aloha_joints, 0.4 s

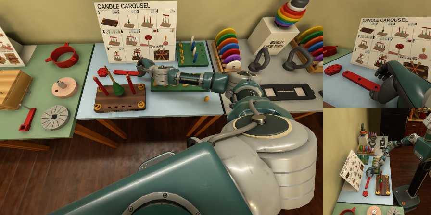R joints 40 45 -69 95 -5 -35 114, 626 -107 861, 39 50 -77, 91 -34 24, 40, tips 15 19 124, 21 74 125, 4 74 125, -13 75 121, -28 77 109. Torso joints 749. Base. Camera 109 -28 1448, 38 -16 -91, -40 -92 0
[0.700, 0.792, -1.200, 1.660, -0.084, -0.619, 1.984, 0.42, 0.015, 0.019, 0.124, 0.021, 0.074, 0.125, 0.004, 0.074, 0.125, -0.013, 0.075, 0.121, -0.028, 0.077, 0.109, 0.749, 0.000, 0.000, 0.000]

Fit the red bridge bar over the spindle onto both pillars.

[1.090, 0.576, -1.369, 1.594, 0.446, -1.211, 1.598, 0.43, 0.015, 0.019, 0.124, 0.021, 0.075, 0.125, 0.004, 0.075, 0.125, -0.013, 0.075, 0.121, -0.028, 0.076, 0.109, 0.749, 0.000, 0.000, 0.000]
